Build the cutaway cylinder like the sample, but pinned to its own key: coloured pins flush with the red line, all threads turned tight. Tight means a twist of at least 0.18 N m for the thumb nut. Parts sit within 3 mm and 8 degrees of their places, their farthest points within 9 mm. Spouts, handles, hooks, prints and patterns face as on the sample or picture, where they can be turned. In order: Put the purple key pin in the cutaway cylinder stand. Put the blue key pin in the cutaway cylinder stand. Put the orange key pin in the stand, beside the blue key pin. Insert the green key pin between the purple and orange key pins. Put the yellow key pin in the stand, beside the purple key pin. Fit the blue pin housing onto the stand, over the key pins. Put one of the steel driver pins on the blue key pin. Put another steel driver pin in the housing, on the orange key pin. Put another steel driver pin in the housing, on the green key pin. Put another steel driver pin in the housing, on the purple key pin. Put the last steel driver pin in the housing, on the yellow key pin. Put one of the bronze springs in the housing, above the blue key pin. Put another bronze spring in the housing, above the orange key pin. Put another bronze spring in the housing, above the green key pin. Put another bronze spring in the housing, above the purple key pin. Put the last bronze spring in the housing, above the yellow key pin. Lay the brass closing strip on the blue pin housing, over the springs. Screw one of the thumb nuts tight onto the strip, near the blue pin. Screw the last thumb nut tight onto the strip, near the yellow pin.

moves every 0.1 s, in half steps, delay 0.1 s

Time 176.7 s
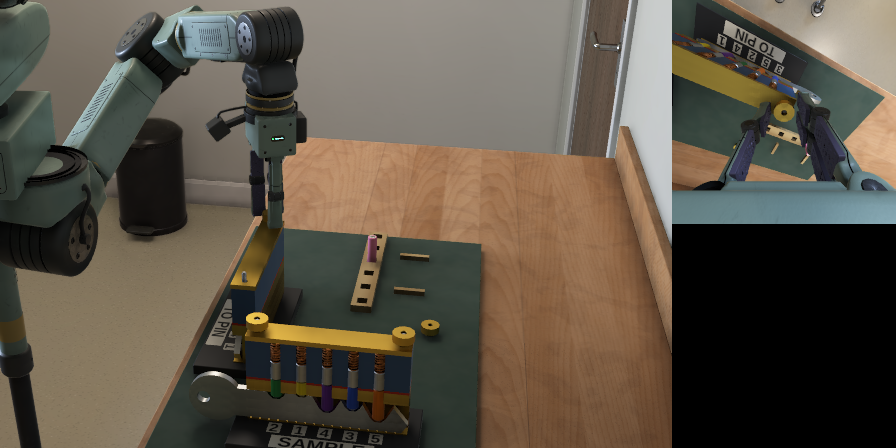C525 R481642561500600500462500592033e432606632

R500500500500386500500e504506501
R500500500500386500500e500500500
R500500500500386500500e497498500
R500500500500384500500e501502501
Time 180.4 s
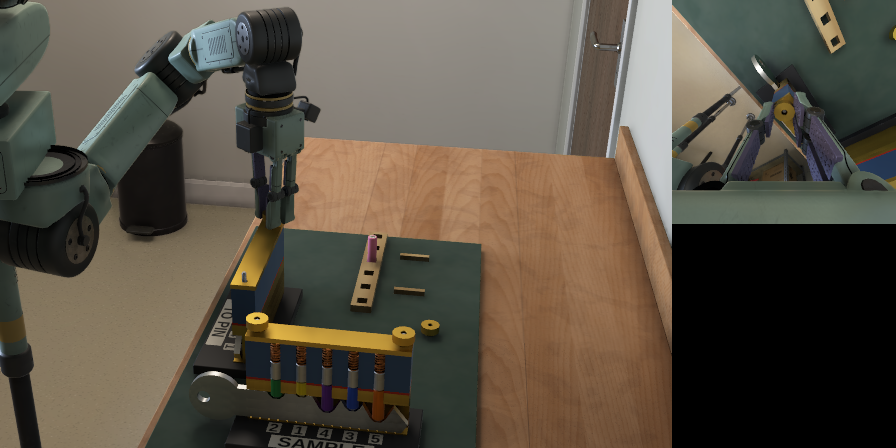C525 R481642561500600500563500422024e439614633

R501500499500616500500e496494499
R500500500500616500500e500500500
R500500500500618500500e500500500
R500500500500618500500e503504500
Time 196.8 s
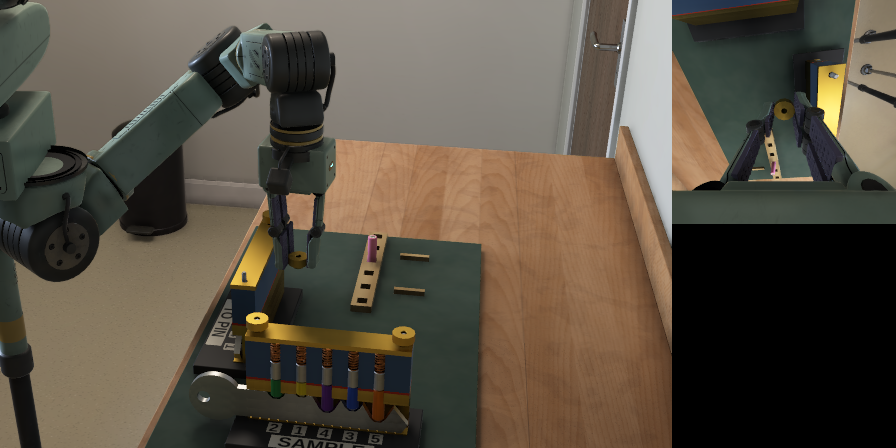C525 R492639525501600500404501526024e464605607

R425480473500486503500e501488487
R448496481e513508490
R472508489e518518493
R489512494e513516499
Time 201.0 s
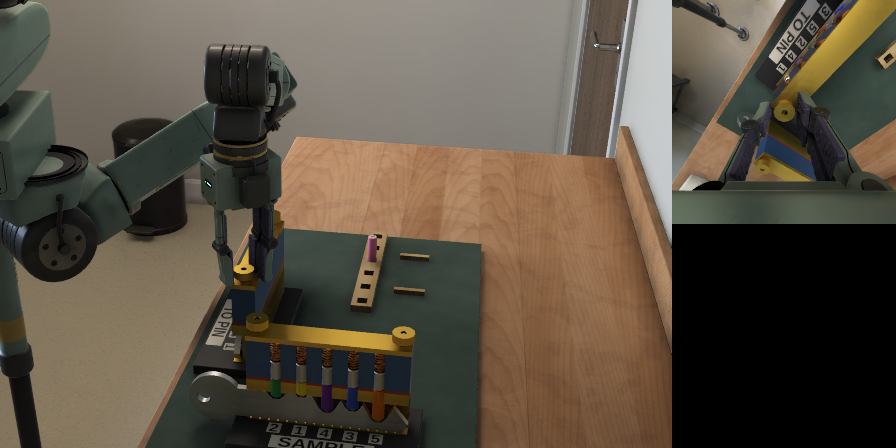C525 R475642519500600500586500551033e473614603

R501498499499384499500e462458512
R500498500500382500500e483482506
R501500501499384501500e500502500
R501500501500382500500e500502503
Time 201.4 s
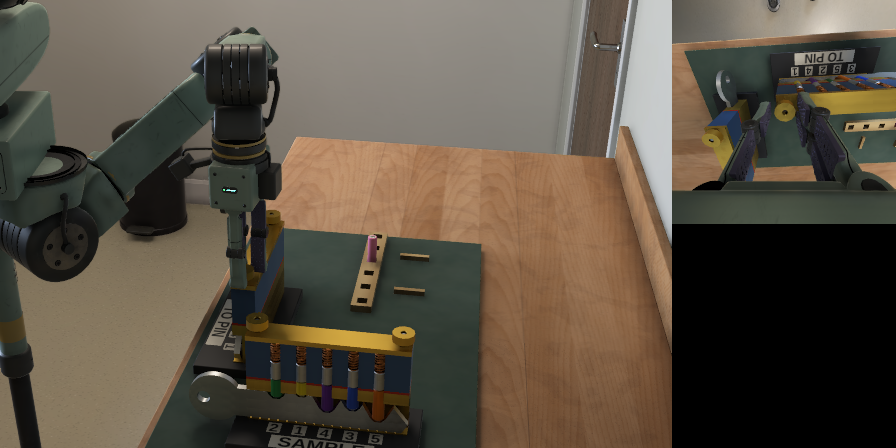C525 R475641519500600500511500599033e465605605

R501500501500386500500e501502501
R500500500500384500500e506506500
R500500500500386500500e499500501
R499500501500384500500e499500501
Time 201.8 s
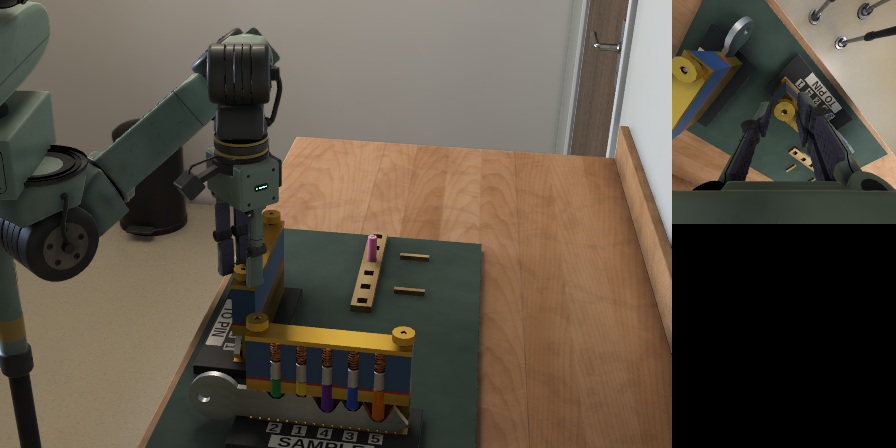C525 R475641519500600500441500581033e466606605

R499500501500384500500e496496501
R500500500500384500500e499498501
R500500500500386500500e500502500
R499498501500386500500e504506499
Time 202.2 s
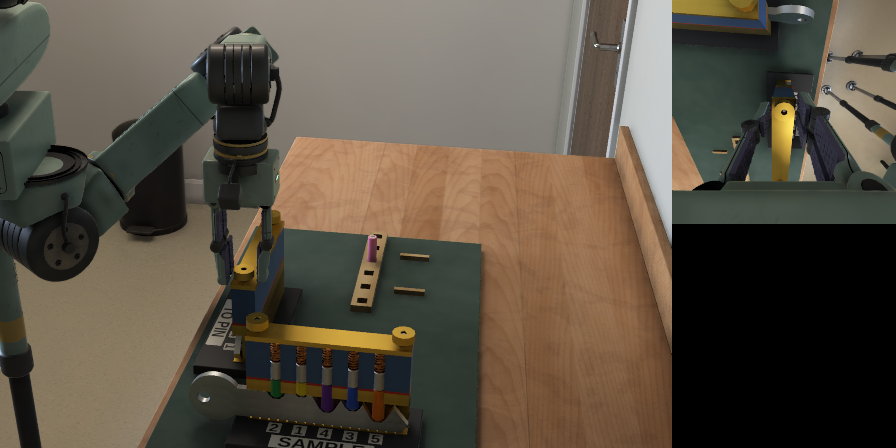C525 R475641519500600500400500501033e465605606

R499500501500384500500e501502501
R500500500500382500500e503502500
R500500500500384500500e496496501
R500500500500384500500e497498500
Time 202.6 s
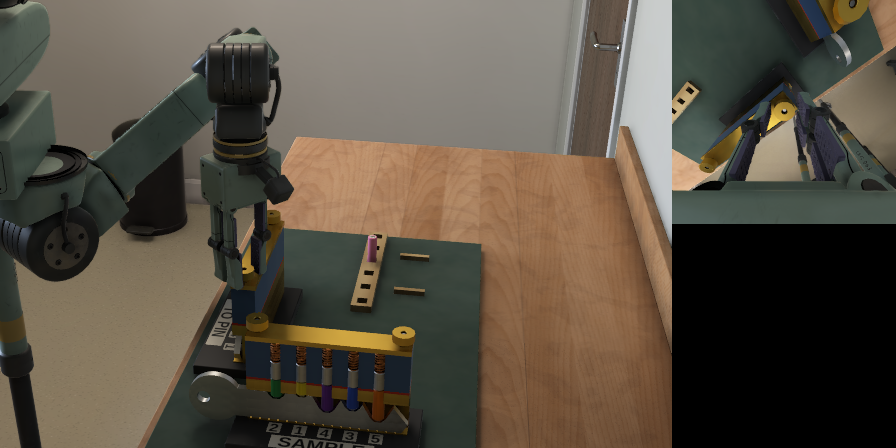C525 R475641520500600500432500427033e465605606

R500500500500382500500e501500499
R499500499500382500500e501500499
R499500499500384500500e499498499
R500500500500386500500e501502499
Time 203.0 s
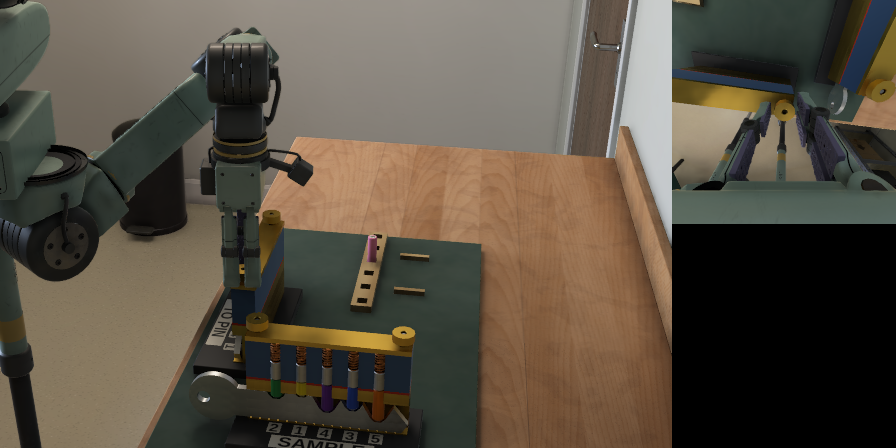C525 R475641519500600500509500400033e465605606

R500500500500386500500e500498497
R500500500500390500500e489486500
R500500500500432500500
R500498500500472500500
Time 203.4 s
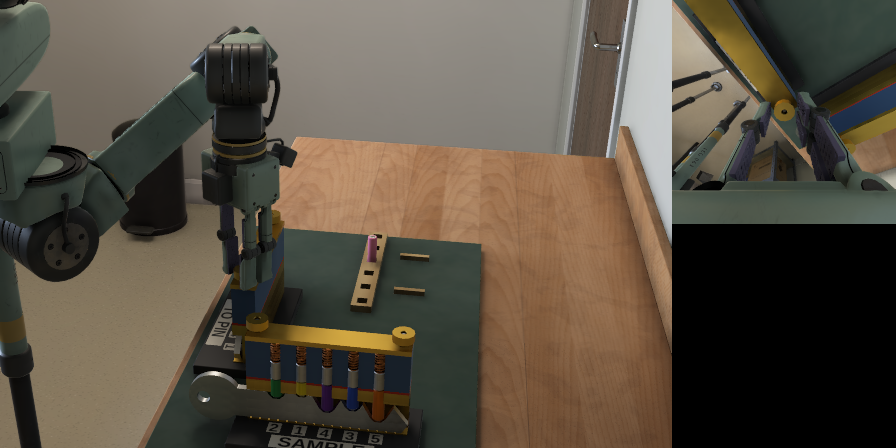C525 R475641519500600500578500438033e464604606

hold
hold
R500500500500500500489
hold
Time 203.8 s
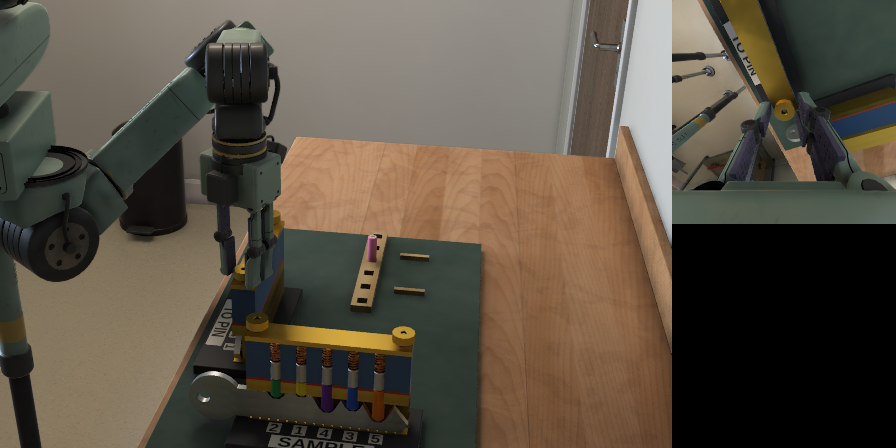C525 R475641519500600500585500448033e463603606

hold
hold
R500500500500502500495
hold
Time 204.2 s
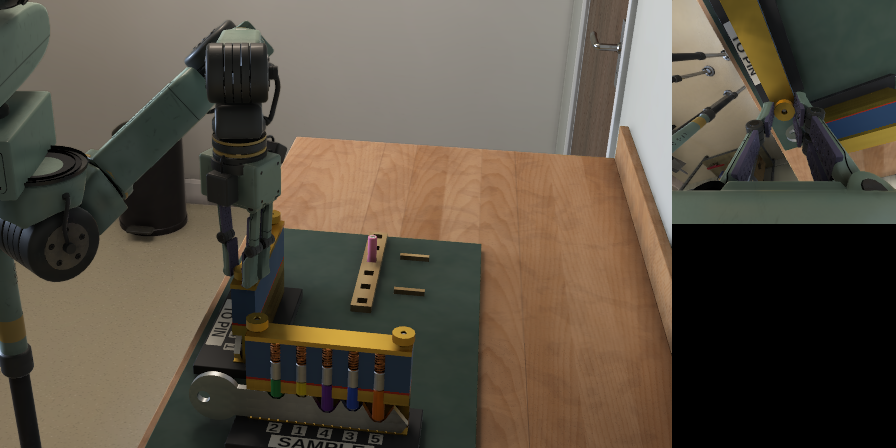C525 R475641519500600500586500448024e463603606

R500500500500500500500
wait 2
R500500500500546500500e528532495
R500500500500592500500
R500500500500614500500
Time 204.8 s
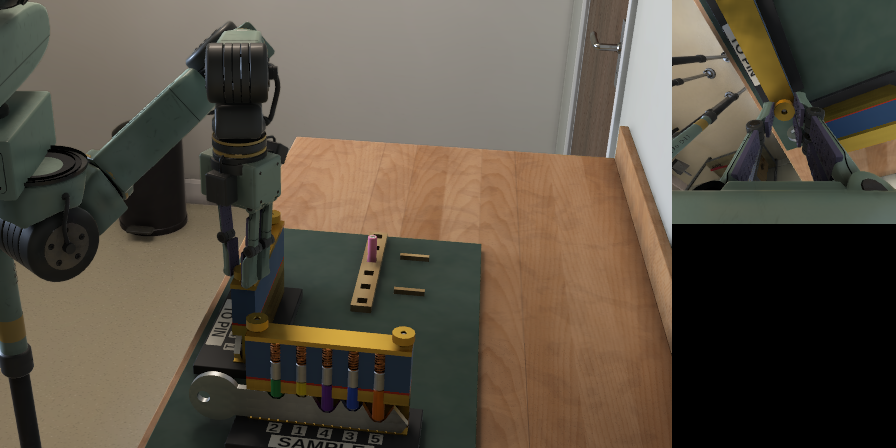C525 R475641519500600500584500446024e465605606

R500500500500616500500e537546486
R501500499500616500500e520524492
R500500500500618500500e503504500
R500500500500618500500e501502499
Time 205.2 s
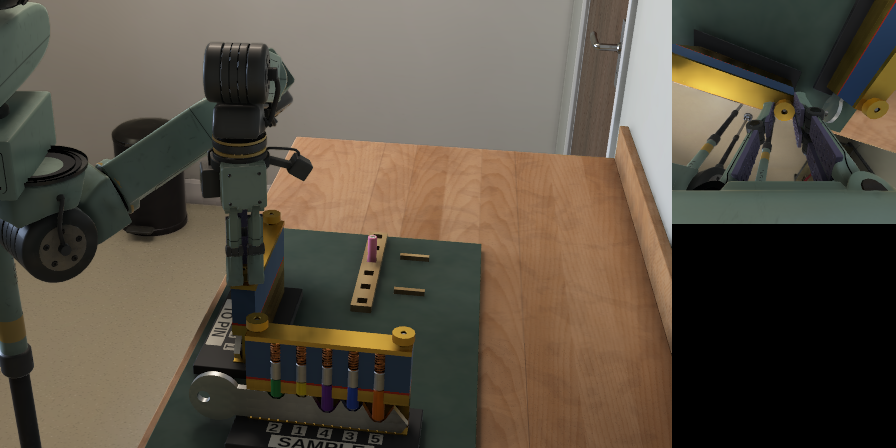C525 R475641519500600500509500400024e473614603

R500500500500618500500e500500500
R500500500500614500500e501502499
R500500500500616500500e499498499
R500500500500618500500e497496500
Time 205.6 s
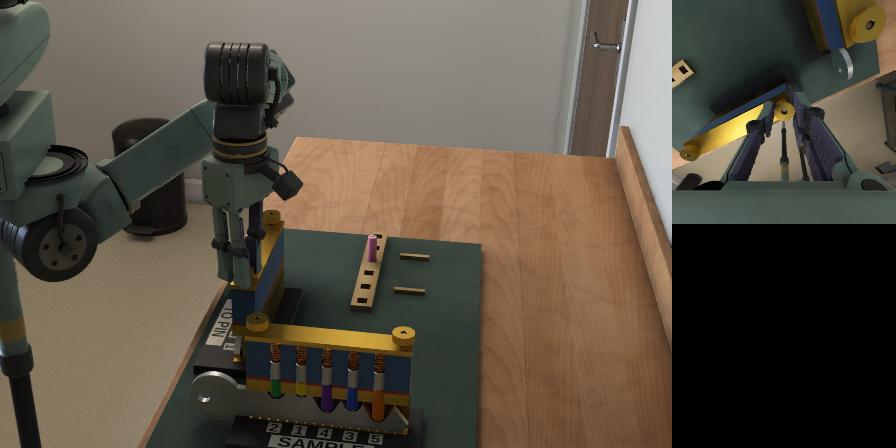C525 R475641519500600500432500426024e473615603

R500502500500618500500e500500500
R499502499500614500500e499496499
R499502499500616500500e503502497
R499502499500616500500e501502499
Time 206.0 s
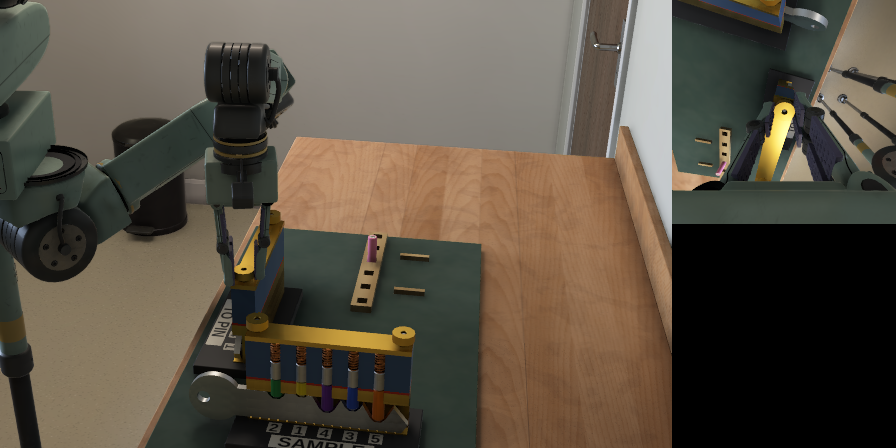C525 R475641519500600500400500501024e473614603

R500502500500618500500e501502499
R500502500500618500500e500500500
R499502501501616499500e497496500
R499502501501616499500e499498499
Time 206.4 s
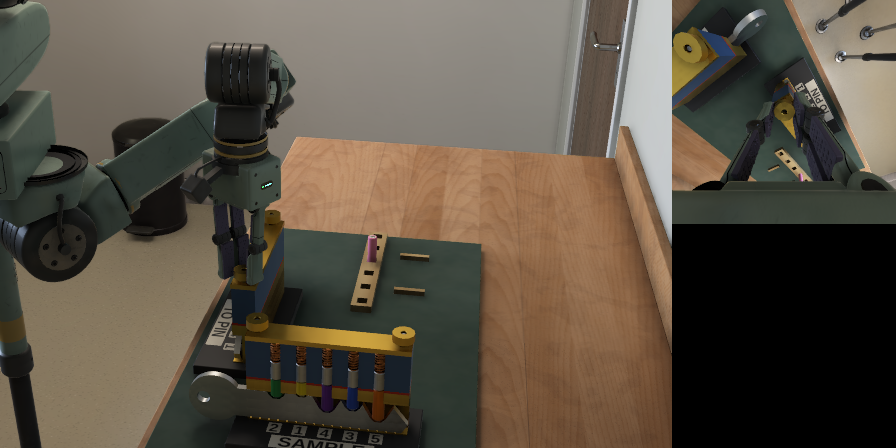C525 R475641519500600500434500575024e473615603

R499502501500616500500e496496501
R499502501501618501500e503504500
R500502500500616500500e501502499
R500502500500618500500e501502499
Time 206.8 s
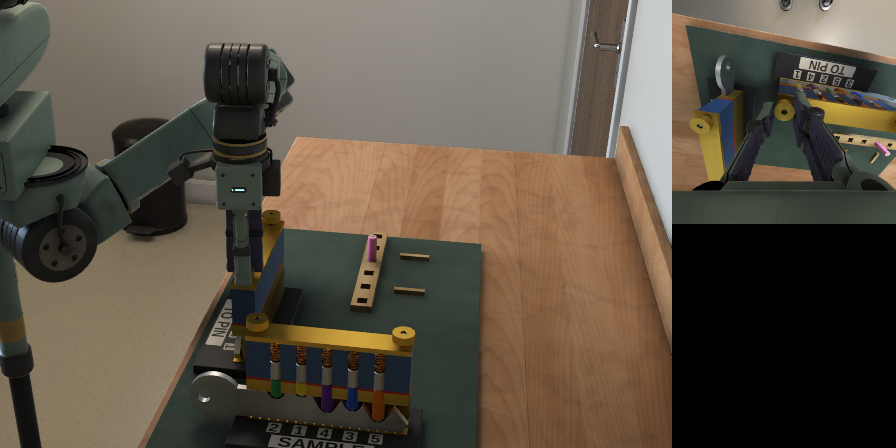C525 R475641519500600500510500600024e473614603

R500502500500616500500e500500500
R500502500500616500500e511516494
R501502501500610500500e511516494
R501502501500570500500
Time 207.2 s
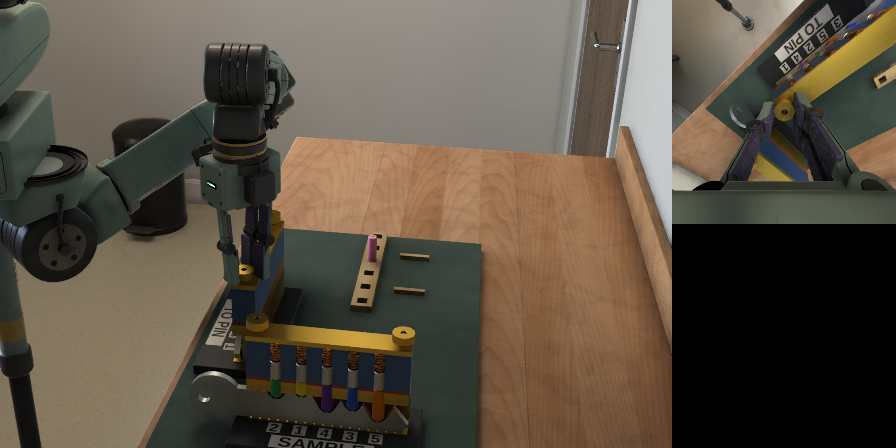C525 R475641519500600500574500567024e474616602

R501502501500528500500
hold
hold
R501502501500498500510
